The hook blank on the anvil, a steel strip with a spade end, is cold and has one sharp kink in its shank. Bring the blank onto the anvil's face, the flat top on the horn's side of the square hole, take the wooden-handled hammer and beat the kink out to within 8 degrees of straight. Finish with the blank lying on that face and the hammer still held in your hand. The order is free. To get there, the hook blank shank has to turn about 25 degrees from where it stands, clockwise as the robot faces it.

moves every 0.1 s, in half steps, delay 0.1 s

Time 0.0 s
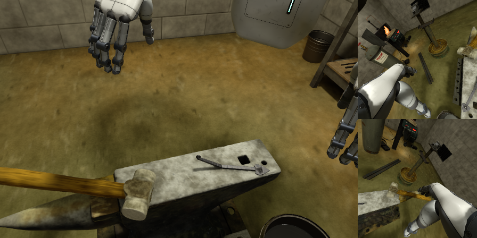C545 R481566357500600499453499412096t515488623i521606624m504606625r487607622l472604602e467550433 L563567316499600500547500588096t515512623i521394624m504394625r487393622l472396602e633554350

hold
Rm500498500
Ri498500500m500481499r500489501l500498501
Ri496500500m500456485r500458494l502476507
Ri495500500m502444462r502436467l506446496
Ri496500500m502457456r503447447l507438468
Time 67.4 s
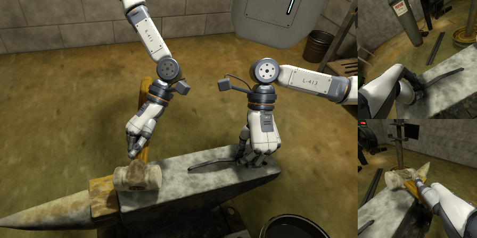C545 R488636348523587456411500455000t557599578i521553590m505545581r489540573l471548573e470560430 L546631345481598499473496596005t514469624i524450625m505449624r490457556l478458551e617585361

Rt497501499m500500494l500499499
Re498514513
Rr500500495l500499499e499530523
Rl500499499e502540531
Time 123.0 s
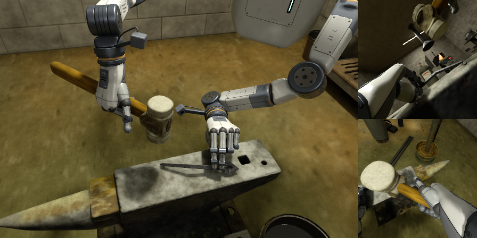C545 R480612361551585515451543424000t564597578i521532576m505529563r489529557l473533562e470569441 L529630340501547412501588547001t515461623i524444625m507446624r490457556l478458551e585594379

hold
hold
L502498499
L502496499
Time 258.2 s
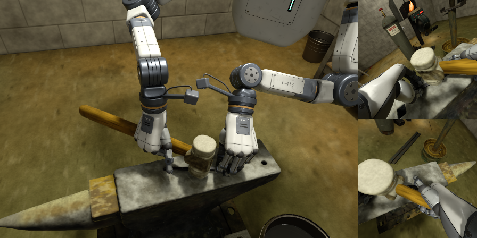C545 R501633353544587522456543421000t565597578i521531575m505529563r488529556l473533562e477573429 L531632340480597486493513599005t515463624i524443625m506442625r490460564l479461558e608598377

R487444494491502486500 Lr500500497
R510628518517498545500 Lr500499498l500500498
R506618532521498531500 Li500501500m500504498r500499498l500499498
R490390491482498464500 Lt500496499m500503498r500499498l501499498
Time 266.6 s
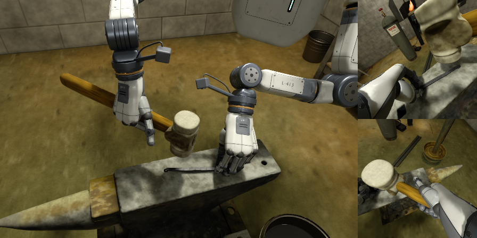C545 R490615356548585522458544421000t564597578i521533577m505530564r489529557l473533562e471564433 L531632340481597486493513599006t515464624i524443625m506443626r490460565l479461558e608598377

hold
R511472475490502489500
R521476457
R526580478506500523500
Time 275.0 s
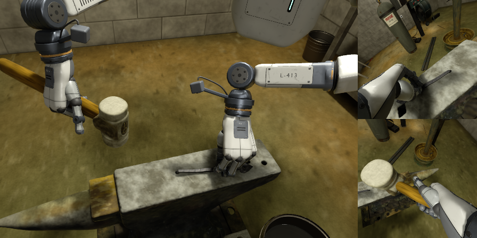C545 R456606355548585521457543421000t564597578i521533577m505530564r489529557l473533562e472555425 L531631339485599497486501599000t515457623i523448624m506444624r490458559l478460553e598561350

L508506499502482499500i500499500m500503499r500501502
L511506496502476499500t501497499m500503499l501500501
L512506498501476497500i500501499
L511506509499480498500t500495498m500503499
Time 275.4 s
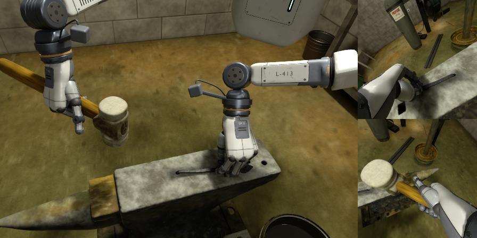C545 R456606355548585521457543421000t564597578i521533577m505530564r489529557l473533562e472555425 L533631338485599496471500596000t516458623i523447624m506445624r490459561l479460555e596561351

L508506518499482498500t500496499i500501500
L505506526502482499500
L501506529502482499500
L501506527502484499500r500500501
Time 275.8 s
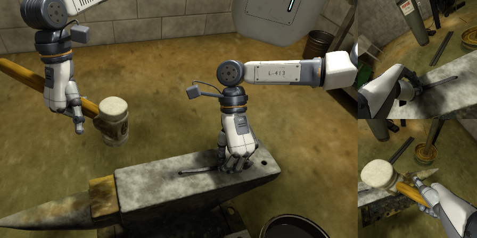C545 R456606355548585521457543421000t564597578i521533577m505530564r489529557l473533562e472555425 L533631341486599493458500591000t516458623i523447625m507444625r490459561l479460555e593563352

L499506528502484499500
L499506528500484500500
L499506528500484500500
L497506528502482499500e477508512
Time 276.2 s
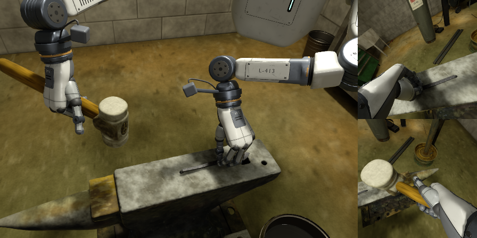C545 R456606355548585521457543421000t564597578i521533577m505530564r489529557l473533562e472555425 L533631346487599491447501585000t516457623i523447625m507444625r490459562l479460555e589566355

L497506528502482499500
L496506527502484499500
L494506527502484499500
L494506527502484499500
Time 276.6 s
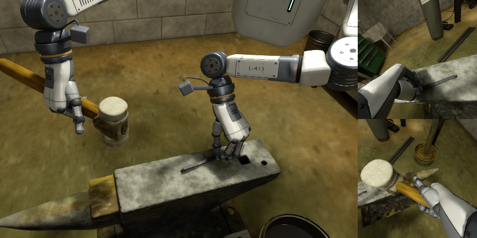C545 R456606355548585521457544421000t564597578i521533577m505530564r489529557l473533562e472555425 L532631350488599490436501577000t516457623i523447625m507444625r490459562l479460555e585567357

L494506527502484499500
L492506526502484499500
L493506523502484499500
L496506514
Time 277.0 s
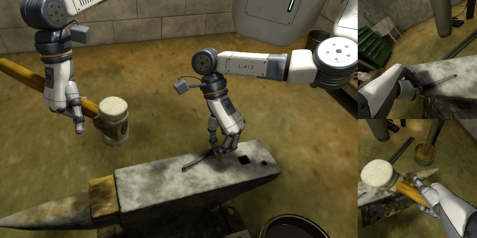C545 R456606355548585521457543421000t564597578i521533577m505530564r489529557l473533562e472555425 L531631354490599489427501569000t516458623i523447625m507445624r490459562l479460555e580569361

hold
L500504506
hold
L501504504
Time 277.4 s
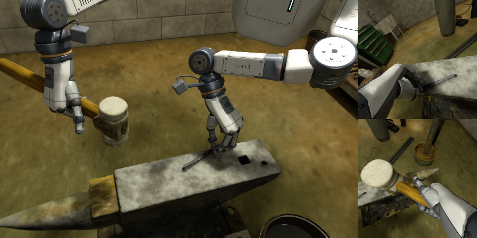C545 R456606355548585521457543421000t564597578i521533577m505530564r489529557l473533562e472555425 L531631355490599489426501568000t516457623i523447625m507445624r490459562l479460555e580570361

L504504499
L506504494
L508504491
L508504491t500494498
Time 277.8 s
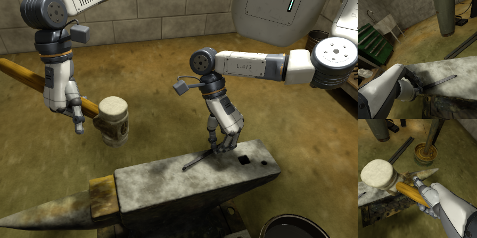C545 R456606355548585521457543421000t564597578i521533577m505530564r489529557l473533562e472555425 L531631354490599489427500568000t516459624i523447625m506446624r490459562l479460555e581569360

L505502496t500493497i499502499r500500499
L504496499t501491497m500503499l500500499
L502484499t501490497i499503499r500500498
L495474497498504501500t501492497i500502499
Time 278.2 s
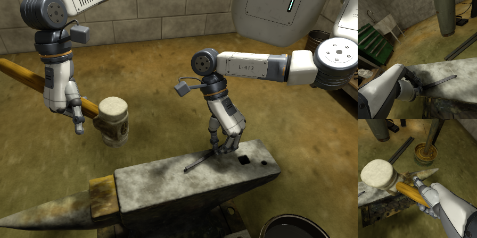C545 R456606355548585521457544421000t564597578i521533577m505530564r489529557l473533562e472555425 L532630353490599489427500568000t515457623i523447624m507446625r490459561l479460555e582569360

L478468486500512500500t500501499i501496500m499498499r500500501l500500501
L463470477502520499500t500513501i501488501m500489500r500502503l501502503
L457476472501522497500t500519501i501484501m500485500r500502504
L458484474501522497500i500487501m500487501l500502503e476472504
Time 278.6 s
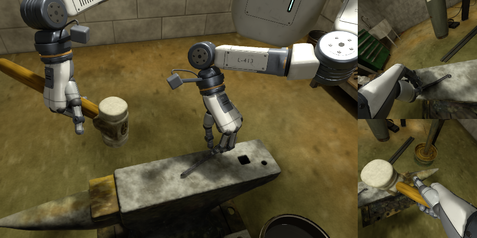C545 R456606355548585521457544421000t564597578i521533577m505530564r489529557l473533562e472555425 L525624349490599491435501576014t515466624i524438625m506437624r490461563l479461557e578564359

L457490472501524497500t500510501m500493501r500500502l500500502e479478505
L457498472502524499500i500497500e484496510
L459506472502524499500r500499501l500499501e484508514
L464508476501520497500r500499501l500499501
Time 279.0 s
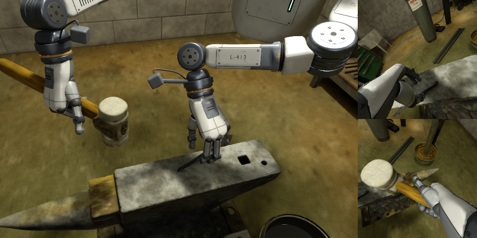C545 R456606355548585521457544421000t564597578i521533577m505530564r489529557l473533562e472555425 L515624342491599495450500587031t515476625i524430625m506430625r490460565l479461559e574562361

L479504488r500499501
L495500497500504500500
R500490500
hold
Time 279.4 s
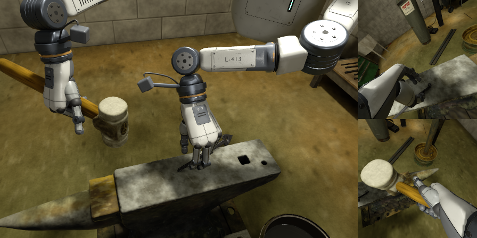C545 R456606355548585521457544421000t564597578i521533577m505530564r489529557l473533562e472555425 L513624341492600496455500589031t515476625i524430625m506430625r490460566l479461559e572562363

L501502502
L501516502
L503530501
L504534499e502530512
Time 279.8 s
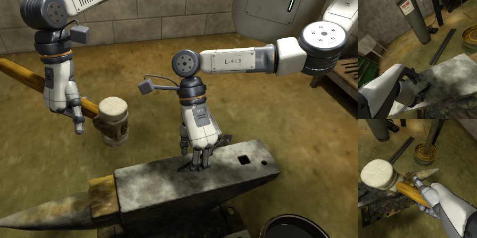C545 R456606355548585521457544421000t564597578i521533577m505530564r489529557l473533562e472555425 L513628341492600496455500589031t515476625i524430625m506430625r490460566l479461559e572564364

L505530496
L512516492
L519504487
L522502484
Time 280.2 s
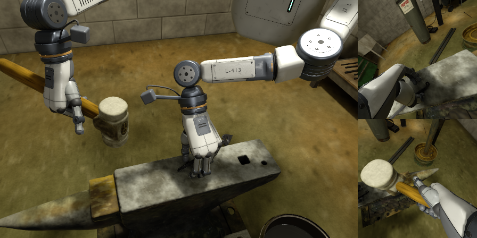C545 R456606355548585521457543421000t564597578i521533577m505530564r489529557l473533562e472555425 L515632339492600495455500589030t515476625i524430625m506432625r490460566l479461559e574568364

L524502483m500497501
L522502484
L520502485m500496501
L512502492
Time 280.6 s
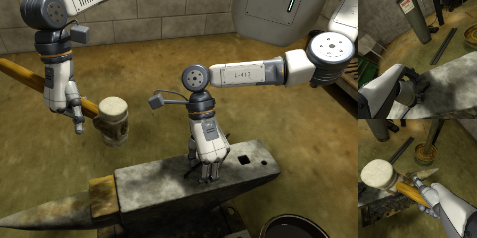C545 R456606355548585521457543421000t564597578i521533577m505530564r489529557l473533562e472555425 L518632335491600496455500589031t515477625i524430625m506432624r490460566l479461559e578568361

L506498498t499499499
L499486504m500496502
L496468506e496478493
L492448507t500501500m500501500e496466489
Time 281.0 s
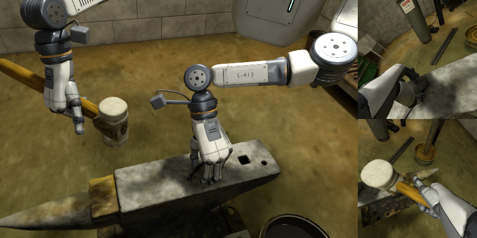C545 R455606355548585521457544421000t564597578i521533577m505530564r489529557l473533562e472555425 L518629336492600496455500589032t515476624i524430625m506428626r490460566l479461559e578566360

L494446506e499476492
L497468503e503506501
Le506536513
Le504544518
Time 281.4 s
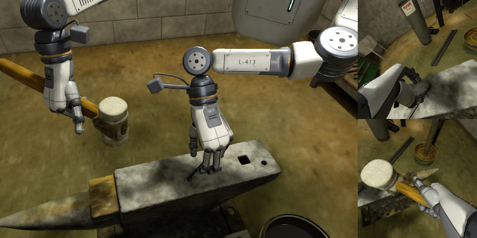C545 R456606355548585521457544421000t564597578i521533577m505530564r489529557l473533562e472555425 L517622336492600496455500589032t515476624i524430625m506429626r490460566l479461559e578566360

L503498501e505542520
Le503542522
Le502540525
L502500499498498501500e499538528
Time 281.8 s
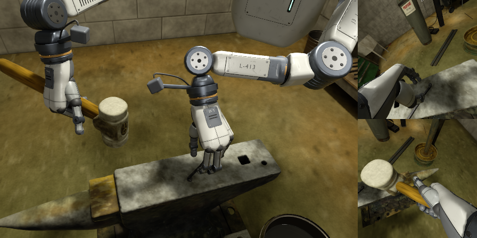C545 R456606355548585521457544421000t564597578i521533577m505530564r489529557l473533562e472555425 L517621337492600496455500589032t515476624i524430625m506430626r490460566l479461559e579575365

L507498508494496506500t500496500i500504500m500505499e508538525
L519492525486492515500e530540515
L530488538480488522500t500499500i500501500m500501500
L531490542478488522500t501496500i499502500m500502500
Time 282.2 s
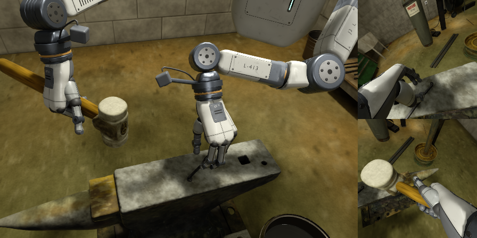C545 R455606355548585521457544421000t564597578i521533577m505530564r489529557l473533562e472555425 L520620341482598487450503586025t515473624i524433625m506434625r490460566l479461559e585584369

L528494545479490524500t500499500i500501500m500501500e538552531
L527496544480488523500t501495499i500503499m500503499e534572569
L533496542480486522500t500500501i500501500m500500501e532570582
L533498542480486522500t500501500e534548562
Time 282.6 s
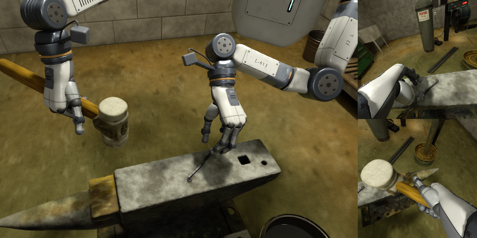C545 R456606355548585521457544421000t564597578i521533577m505530564r489529557l473533562e472555425 L526619349468590470442506581020t515470624i524435625m506435625r490460566l479461559e593597380

L529502543478488522500i500499501m500499501e536534543
L529506543478488522500t500501500e536528538
L530508545479488524500e537526547
L529510543479486524500e536526557
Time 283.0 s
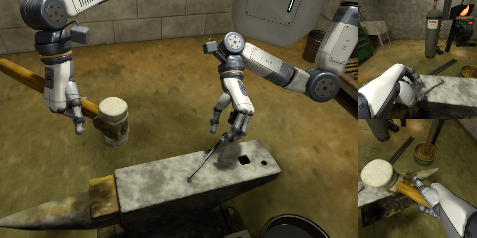C545 R456606355548585521457544421000t564597578i521533577m505530564r489529557l473533562e472555425 L532619358456577454433507574023t515472624i524434626m506434626r490460566l479461559e601604390

L529514543480486522500e536524562
L527518544480488522500e536518562
L527520544479488524500e537514559
L529522543479488524500e533510561
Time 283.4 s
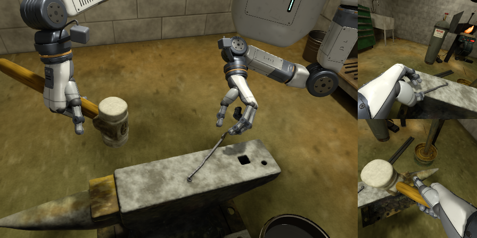C545 R455606355548585521457544421000t564597578i521533577m505530564r489529557l473533562e472555425 L538622367449560439425505566023t515472624i524434626m506434626r490460566l479461559e609608403

L529522543479488524500e529506560
L527524544479488524500e524502559
L523522537481490519500e517500549
L513512521489494510500
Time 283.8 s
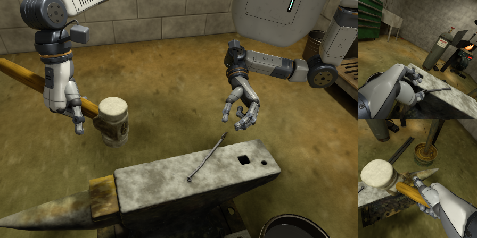C545 R456606355548585521457544421000t564597578i521533577m505530564r489529557l473533562e472555425 L544627375446541426419501559023t515472624i524434626m506434626r490460566l479461559e615609416

hold
hold
L500512500t500498500i500502500m500502500e498498513
L498526501500498500500t500495499i500503499m500503499e496498525
